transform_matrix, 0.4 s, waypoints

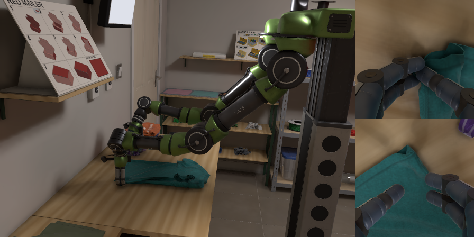R 701 -213 72, 0 1 -100, -43 -90 -1, 24, tips 0 -21 146, 12 20 147, -12 20 147. L 689 41 16, 0 -1 -100, 20 -98 1, 0, tips 0 10 143, 12 2 144, -12 -1 146. Base. Camera 261 1293 678, 14 -95 -27, -99 -16 4
right matrix: 0.904 -0.428 0.003 0.701 -0.428 -0.904 0.006 -0.213 0.000 -0.007 -1.000 0.072; gripper: 0.024; thumb: 0.000 -0.021 0.146; index: 0.012 0.020 0.147; middle: -0.012 0.020 0.147
left matrix: 0.979 0.204 -0.001 0.689 0.204 -0.979 -0.006 0.041 -0.002 0.005 -1.000 0.016; gripper: 0.000; thumb: 0.000 0.010 0.143; index: 0.012 0.002 0.144; middle: -0.012 -0.001 0.146
base: 0.000 0.000 0.000

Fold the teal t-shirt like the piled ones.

right matrix: 0.904 -0.428 0.003 0.701 -0.428 -0.904 0.006 -0.213 0.000 -0.007 -1.000 0.071; middle: -0.012 0.021 0.147
left matrix: 0.975 0.221 0.034 0.693 0.220 -0.975 0.039 0.038 0.041 -0.030 -0.999 0.036; thumb: 0.000 -0.008 0.135; index: 0.012 0.014 0.138; middle: -0.012 0.014 0.138
base: 0.000 0.000 0.001
